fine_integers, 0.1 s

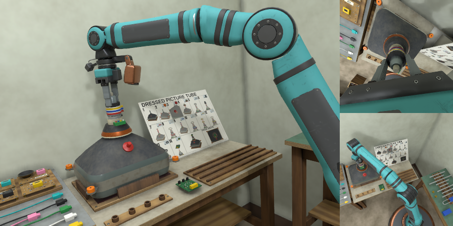R 720 460 308, 0 0 -100, 76 -65 0, 49. Camera -206 680 433, 88 -43 -20, -45 -89 -10
72016,45956,30813,-28552,-13077,20,4853

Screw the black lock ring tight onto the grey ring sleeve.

72051,45986,30845,-28555,-13078,42,6253
